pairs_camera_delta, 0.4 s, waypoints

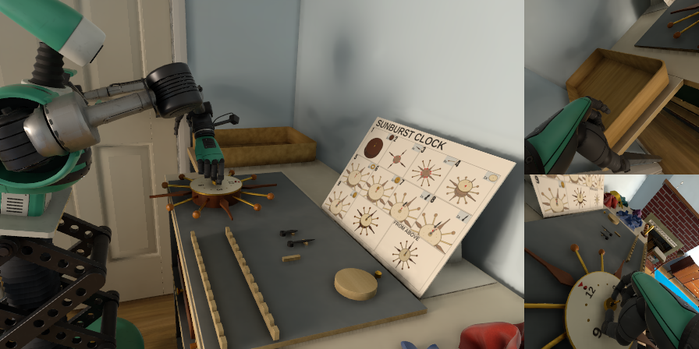R -136 26 1076, -3 94 34, 38 32 -87, 10, tips 17 29 107, 18 63 108, 6 45 63, -10 43 56, -22 42 50. L -295 -171 1492, -4 94 35, -100 -2 -6, 62, tips 15 6 124, 15 -99 125, 6 -43 74, -10 -40 66, -22 -39 60. Base. Camera 457, 3 -94 -34

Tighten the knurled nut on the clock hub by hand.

R: position x=-2 y=+0 z=+0 rotation rx=-0.8 ry=+23.1 rz=+8.3 grip=-10 thumb thumb_x=+0 thumb_y=+6 thumb_z=-4 index index_x=+2 index_y=-9 index_z=-4 ring ring_x=+0 ring_y=-1 ring_z=+0 little little_x=+1 little_y=-1 little_z=+1 | L: position x=+0 y=+0 z=+0 grip=+1 thumb thumb_x=+1 thumb_y=-1 thumb_z=+0 index index_x=+0 index_y=+0 index_z=+0 middle middle_x=-1 middle_y=+0 middle_z=+0 ring ring_x=+0 ring_y=+0 ring_z=+0 little little_x=+0 little_y=+0 little_z=+0 | base forward=+0 left=+0 turn_left=+0.0
